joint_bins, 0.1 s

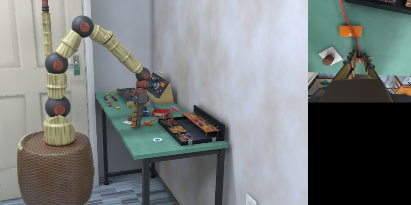R joints -16 2 25 109 -5 53 -3, 445 96 24, -13 -11 -99, 37 -93 6, 21. Torso joints 13. Base. Camera 343 -1860 707, 10 96 -27, 99 -10 0

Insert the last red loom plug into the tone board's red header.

130 121 128 133 131 123 120 0 128 128 128 128
